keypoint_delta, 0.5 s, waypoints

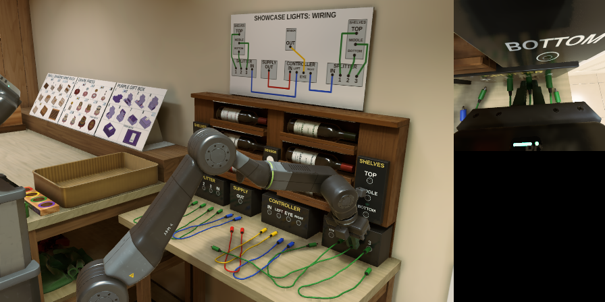R 388 573 1084, 36 85 38, 72 0 -69, 11. Base. Camera 1414, 0 26 97, 100 -1 0

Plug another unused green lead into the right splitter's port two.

R501501500487499515514499489 B500500501
